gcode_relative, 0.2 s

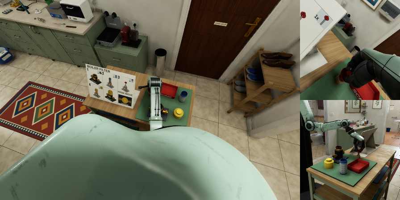R 519 412 980, 0 0 -100, 73 68 0, 12, tips 20 41 148, 31 73 150, 8 72 149, -13 52 68. Camera 80 43 1800, 37 32 -87, 65 -76 0

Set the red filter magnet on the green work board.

G91 G1 X0.1 Y0.2 Z0.5 A0.0 B0.0 C-0.2 S12.7
M100 (thumb) -0.5 -9.6 2.5
M100 (index) 1.5 7.0 2.0
M100 (middle) 0.0 5.0 1.6
